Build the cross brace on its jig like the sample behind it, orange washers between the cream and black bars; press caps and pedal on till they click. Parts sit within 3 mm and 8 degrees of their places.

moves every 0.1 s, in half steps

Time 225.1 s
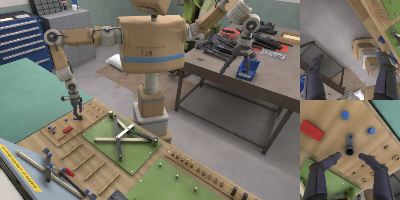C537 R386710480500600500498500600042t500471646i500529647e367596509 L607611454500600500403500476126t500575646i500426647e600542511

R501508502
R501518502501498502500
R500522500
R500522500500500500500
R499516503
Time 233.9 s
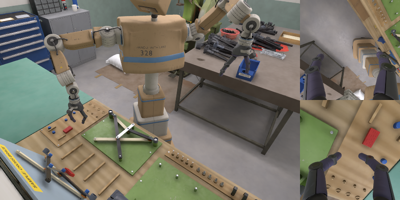C537 R388709460497599490404499526042t500471646i500529647e369600500 L607611454500600500403500476126t500575646i500426647e600542511

R425512473495552503500
R444508481495540503500
R467504488497524502500
R482502494497514502500
R495498499
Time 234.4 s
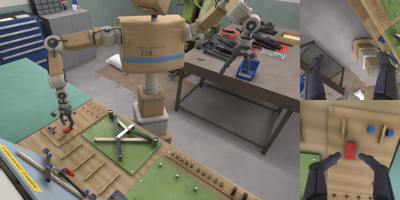C537 R374712454492599488417500556042t500471646i500529647e370601498 L607611454500600500403500476126t500575646i500426647e600542511

hold
hold
hold
R500508500502498499500
R497518499
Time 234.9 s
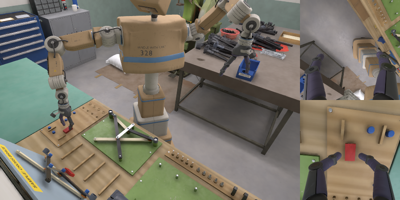C537 R374713454492599489417500556042t500471646i500529647e370601498 L607611454500600500403500476126t500575646i500426647e600542511

R498522501
R501520502
R502516503
R504508502
R501502502
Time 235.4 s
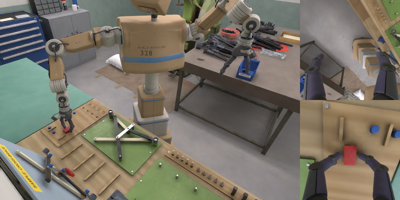C537 R374718454492599489417500556042t500471646i500529647e372604495 L607611454500600500403500476126t500575646i500426647e600542511

hold
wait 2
Rt500505500i500495500
hold
Rt500505500i500495500
Rt500505500i500495500
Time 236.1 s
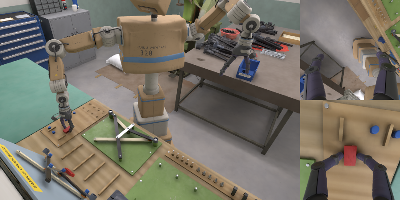C537 R374718454492599489417500556031t500476646i500524647e372604495 L607611454500600500403500476126t500575646i500426647e600542511

Rt500505500i500495500
Rt500505500i500495500
Rt500504499i500493498
Rt500511496i500481493
Rt500519491i500471486
Rt500521490i500469485
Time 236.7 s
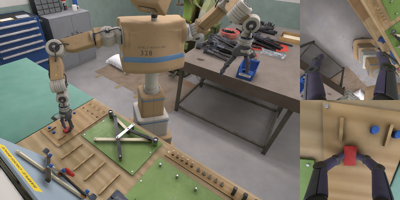C537 R374718454492599489417500556024t500480646i500521646e372604495 L607611454500600500403500476126t500575646i500426647e600542511

R502492503t500521491i500469486
R502482503
R514466503500494500500
R534454505500486500500
R555452506500478500500
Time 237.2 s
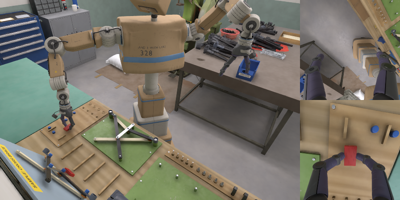C537 R377713454493599488414500552024t500480645i500521646e370601497 L607611454500600500403500476126t500575646i500426647e600542511

R576460505500468500500
R588470505500464500500
R593478506500462500500
R591484507500462500500
R593488506500460500500e517510459
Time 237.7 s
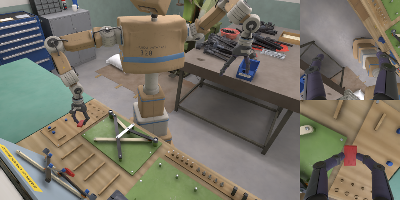C537 R400705455496599486402499521024t500480645i500521646e371601495 L607611454500600500403500476126t500575646i500426647e600542511

R590492509502462499500
R591492507502462499500
R594496508501462497500
R591496507499462498500
R591496507500462500500
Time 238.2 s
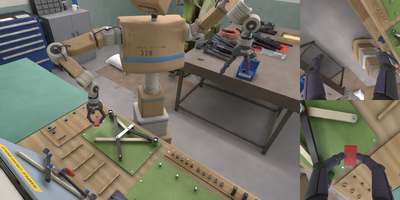C537 R424705457502599486401500485024t500480645i500521646e379606482 L607611454500600500403500476126t500575646i500426647e600542511

R591496507500462500500e556518435
R591496507500462500500
R591494507502464499500
R591494507502464499500
R590496509500462500500
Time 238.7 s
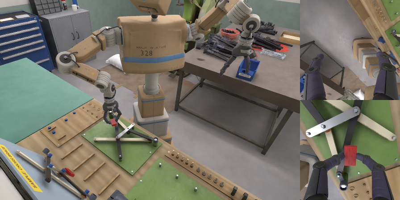C537 R449704458507599488412500452024t500480645i500521646e396611466 L607611454500600500403500476126t500575646i500426647e600542511

R591496507499462498500
R593496506499462498500
R584494507500464500500
R571494506500470500500
R553496505499478498500
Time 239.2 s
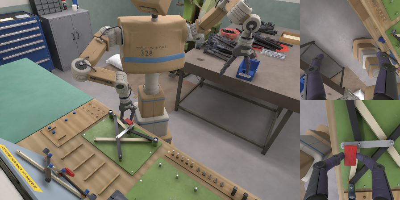C537 R471704459510599491433500426024t500480645i500521646e416614456 L607611454500600500403500476126t500575646i500426647e600542511

R535498504499486498500
R518498503500492500500e521494492
hold
hold
hold
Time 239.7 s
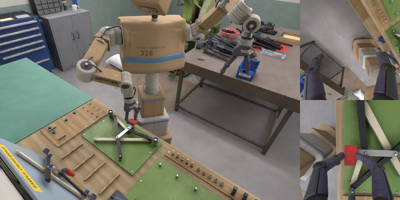C537 R476704460511599492438500421024t500480645i500521646e421613454 L607611454500600500403500476126t500575646i500426647e600542511

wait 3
R497498502
hold
R499498503
hold
R501496502499500498500
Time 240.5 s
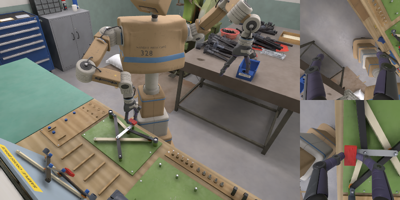C537 R476704460511599492438500421024t500480645i500521646e421614454 L607611454500600500403500476126t500575646i500426647e600542511

R501496502493500493500
R502496503488500488500
R500500504492500491500
R500506504
R501508502
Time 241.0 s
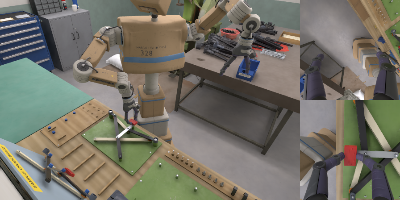C537 R477705460518597486439500421024t500480645i500521646e416615456 L607611454500600500403500476126t500575646i500426647e600542511

R501506502
R499502503
R499500503
R499500503
R499502503
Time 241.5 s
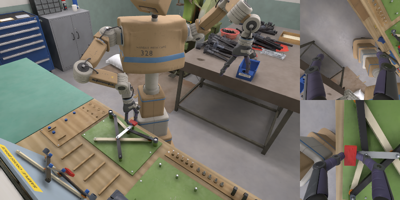C537 R477706460518598486439500421024t500480645i500521646e416616457 L607611454500600500403500476126t500575646i500426647e600542511

R499502503
R501502502
R501502502
hold
R499502503
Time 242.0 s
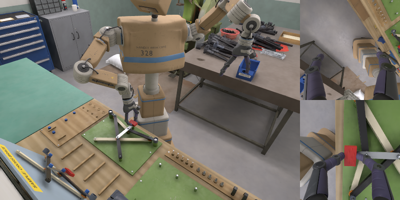C537 R477707460518597486439500421024t500481645i500521646e416617457 L607611454500600500403500476126t500575646i500426647e600542511

hold
hold
hold
Rt500516494i500476490
Rt500506498i500491497
Rt500499500i500501500
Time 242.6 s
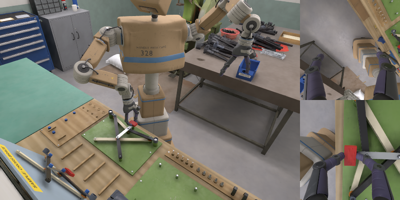C537 R477707460518598486439500421025t500480646i500521646e416617457 L607611454500600500403500476126t500575646i500426647e600542511

Rt500497500i500503500
Rt500495500i500504500
hold
hold
Rt500498500
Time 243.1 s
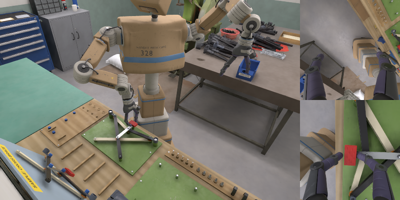C537 R477707460518598486439500421035t500474646i500526646e416617457 L607611454500600500403500476126t500575646i500426647e600542511

R501496502501500502500i500501500
R501490502505500509500
R503484501512500516500t500499500
R503482498518500522500
R503484498517500525500e569472479
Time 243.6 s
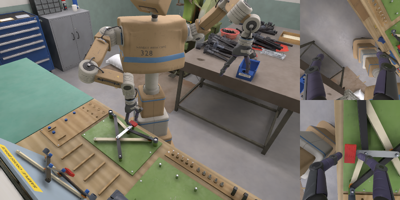C537 R477705459505600496439500421037t500473646i500526646e424614454 L607611454500600500403500476126t500575646i500426647e600542511

R503488501512500516500e550476486
R499494503504500507500e520490495
R497498502501500502500
hold
hold
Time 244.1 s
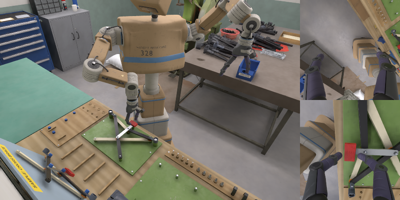C537 R477704459500600500439500421037t500473646i500526646e430611452 L607611454500600500403500476126t500575646i500426647e600542511

Rt500504500i500495500
hold
Rt500504500
Rt500504500i500495500
Rt500504500
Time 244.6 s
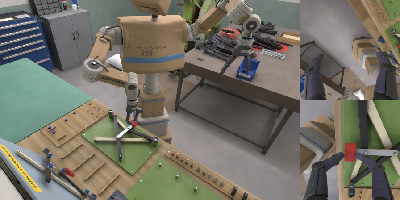C537 R477704459500600500439500421025t500478646i500520646e430611452 L607611454500600500403500476126t500575646i500426647e600542511

Rt500504500i500496500
Rt500504500i500495500
Rt500504500
Rt500504500i500495500
Rt500504500i500495500
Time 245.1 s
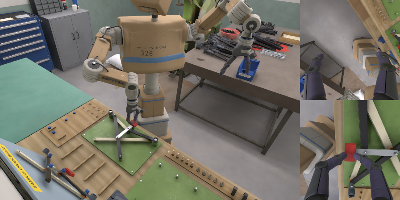C537 R477704459500600500439500421013t500485646i500514646e430611452 L607611454500600500403500476126t500575646i500426647e600542511

Rt500504500i500495500
Rt500504500i500495500
Rt500504500i500495500
Rt500504500i500495500
R501500502t500504500i500495500
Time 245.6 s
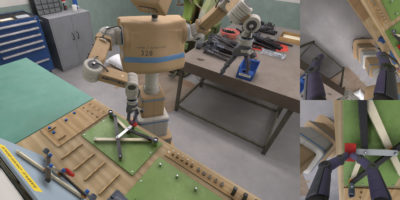C537 R477704459500600500439500421000t500491646i500507647e430611452 L607611454500600500403500476126t500575646i500426647e600542511

R501504502t500504500
R499508503t500501500i500498499
R499512503t500507497i500489495
R499516503t500514493i500478488
R498516504t500521488i500469481
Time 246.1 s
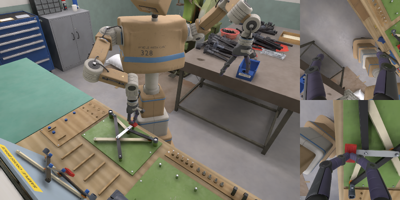C537 R477705459500600500439500421000t500494645i500505645e430612452 L607611454500600500403500476126t500575646i500426647e600542511

Rt500520489
R497516502t500519490i500471482
hold
R497518502
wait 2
R497488502t500516492i500475486e504482495
R490478504500502500500t500503497i500491494e499470494
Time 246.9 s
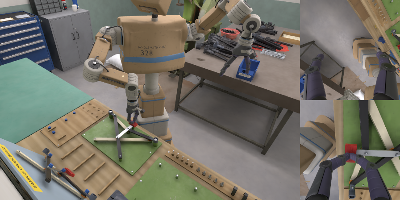C537 R477705459500600500439500421000t500494645i500504645e430611452 L607611454500600500403500476126t500575646i500426647e600542511

R468478513498510501500t500489500i500511500e476476498
R442486524498520501500t500484501i500518501e448490506
R418496531500528500500e425496515
R403504533500534500500e406502527
R397508535500536500500
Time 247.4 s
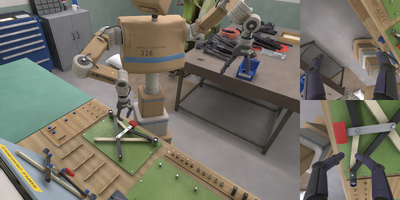C537 R460703465500600500424500435026t500478646i500521646e415608455 L607611454500600500403500476126t500575646i500426647e600542511

R397508535500536500500
R398510537501536502500
R398510537501536502500
R398508537500536500500
R397508535500538500500
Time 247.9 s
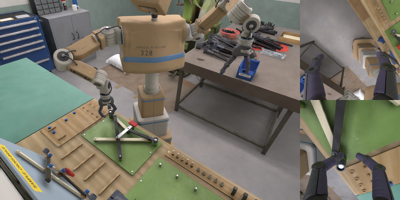C537 R433706474500600500407500464028t500477646i500522646e387607473 L607611454500600500403500476126t500575646i500426647e600542511

R395508536500538500500
R397508535500536500500
R397508535500536500500
R397508535498536501500
R398508537498536501500
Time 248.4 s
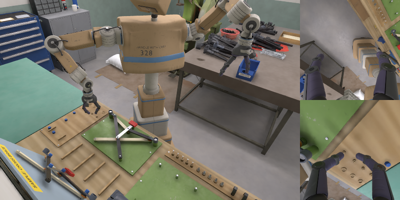C537 R404709483500600500400500498028t500477646i500522646e369600501 L607611454500600500403500476126t500575646i500426647e600542511

R398508537500536500500
R398508537500538500500
R403508533500536500500e490482553
R414506532499530503500
R430504527499526503500
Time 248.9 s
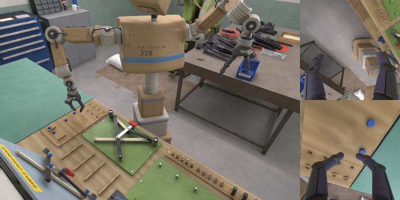C537 R378711492500600500405500530028t500477646i500522646e366593517 L607611454500600500403500476126t500575646i500426647e600542511

R452502518500518500500
R471500511500510500500
R488498507
R498498504
hold
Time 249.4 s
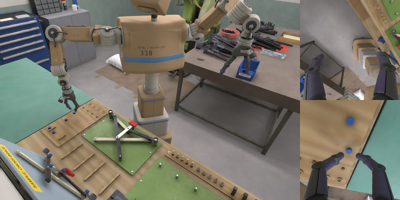C537 R370712494500600501408499539028t500477646i500522646e366592519 L607611454500600500403500476126t500575646i500426647e600542511

hold
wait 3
R505498501
hold
hold
hold
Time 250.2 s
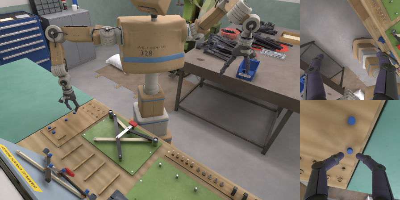C537 R371712494500600501408499539028t500477646i500522646e366592519 L607611454500600500403500476126t500575646i500426647e600542511

R501506502
R500516500497502499500
R502522499
R501520502
R502516503
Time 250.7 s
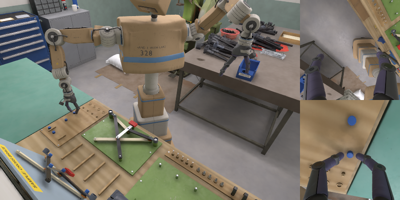C537 R371718494500600500408500540028t500477646i500522646e366595515 L607611454500600500403500476126t500575646i500426647e600542511

R502510503e501506478
Re501504483
hold
hold
hold
Rt500504500i500496500
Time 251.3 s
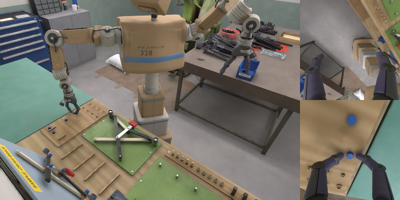C537 R371719494500600500408500540028t500477646i500522646e366595512 L607611454500600500403500476126t500575646i500426647e600542511

hold
Rt500504500i500496500
R501498502t500504500i500496500
Rt500504500i500496500
Rt500504500i500496500
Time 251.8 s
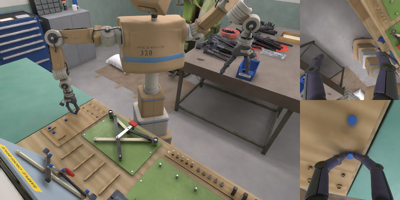C537 R371719494500600499408500540017t500484646i500517646e366595512 L607611454500600500403500476126t500575646i500426647e600542511

Rt500504500i500496500
Rt500501500i500499500
Rt500504498i500494497
Rt500505498i500492497
R501494502t500506498i500492497
R502484503
R517474497
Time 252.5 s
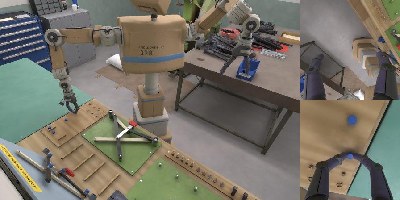C537 R371717494500600500408500540014t500485646i500515646e366594513 L607611454500600500403500476126t500575646i500426647e600542511

R536466485
R558468476t500503499i500495499
R581474467i500496499
R594482461
R599486458
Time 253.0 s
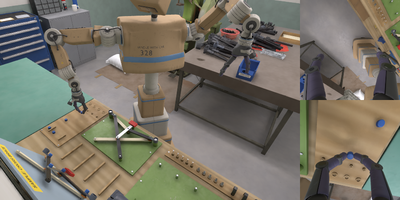C537 R390711485500600499408500540014t500485646i500516646e366595511 L607611454500600500403500476126t500575646i500426647e600542511

R599490458
R597490459
R598490461502500499500
R600488460
R599488458
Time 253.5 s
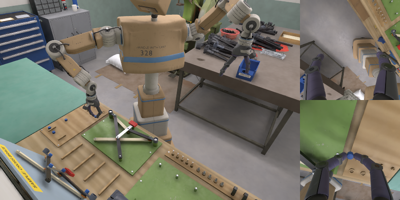C537 R416708474500600500408500539014t500485646i500516646e374604490 L607611454500600500403500476126t500575646i500426647e600542511

R597490459e565526404
R602490459
R597488459
R600488460
R598490461
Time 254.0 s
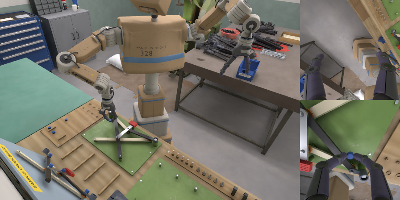C537 R443706462500600500408500539014t500485646i500516646e394610467 L607611454500600500403500476126t500575646i500426647e600542511

R600490460
R596488462
R590488464
R576490467
R558492476
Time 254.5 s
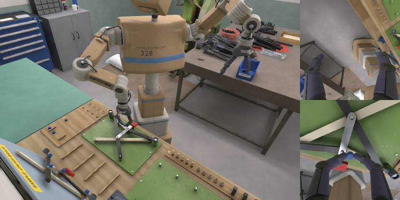C537 R466704452500600500408500540014t500485646i500516646e417612455 L607611454500600500403500476126t500575646i500426647e600542511

R538494486e543488486
R518496496
R506496499
R498498501500498500500
R498498501
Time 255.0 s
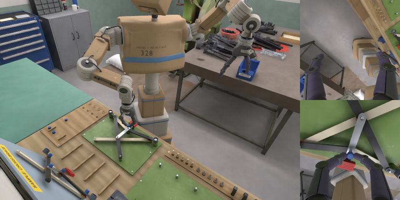C537 R470704450500600500408500539014t500485646i500516646e423610453 L607611454500600500403500476126t500575646i500426647e600542511

R499498503
R499500503
R499506503497500499500
R498510504
R498508504
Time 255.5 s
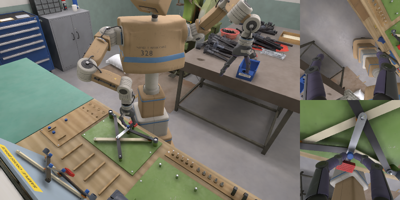C537 R470706450500600499408500539014t500485646i500516646e423611453 L607611454500600500403500476126t500575646i500426647e600542511

R499504503
R501502502
hold
R499500503
R499502503
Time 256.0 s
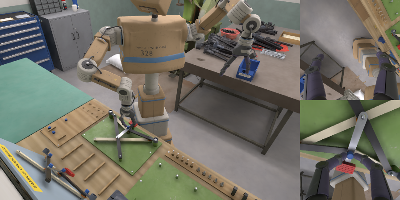C537 R470707450500600499408501539014t500485646i500516646e423612454 L607611454500600500403500476126t500575646i500426647e600542511

R498502501
R499502503
R499502503
hold
hold
Rt500502499i500496499
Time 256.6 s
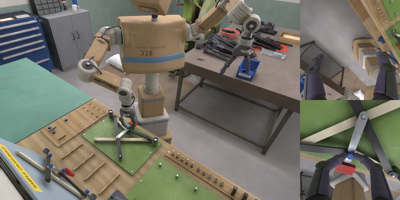C537 R470708450500600499408501539014t500485646i500516646e423613454 L607611454500600500403500476126t500575646i500426647e600542511

Rt500501500i500499500
Rt500499500i500501500
Rt500497500i500503500
Rt500495500i500505500
Ri500504500
Rt500497500i500502500
hold
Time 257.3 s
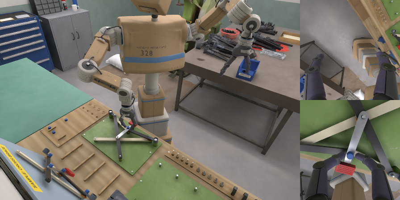C537 R470708450500600499408501539025t500479646i500521646e423613454 L607611454500600500403500476126t500575646i500426647e600542511

hold
R499490503
R499482503
R498480501
R500484500
R501490502
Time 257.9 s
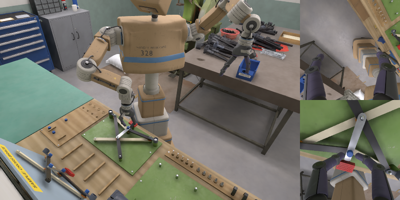C537 R470705450500600499408501539025t500479646i500521646e422611453 L607611454500600500403500476126t500575646i500426647e600542511

R499494503
R499496503501500502500
hold
hold
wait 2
R498498504
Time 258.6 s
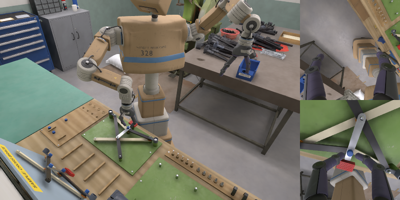C537 R470704450500600500408500539025t500479646i500521646e423611453 L607611454500600500403500476126t500575646i500426647e600542511

hold
hold
hold
Rt500505500i500495500
hold
Rt500505500i500495500
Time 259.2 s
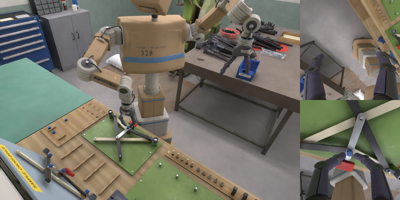C537 R470705450500600500408500539017t500483646i500517647e423611453 L607611454500600500403500476126t500575646i500426647e600542511

Rt500505500i500495500
Rt500505500i500495500
Rt500505500i500495500
Rt500505500i500495500
Rt500505500i500495500
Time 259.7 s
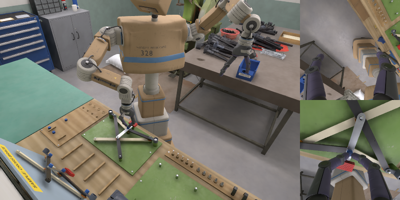C537 R470704450500600500408500539002t500491646i500510647e423611453 L607611454500600500403500476126t500575646i500426647e600542511

R498498501t500505500i500495500
R498504501i500495500
R499510503t500503499i500494498
R499514503t500506497i500490496
R499516503
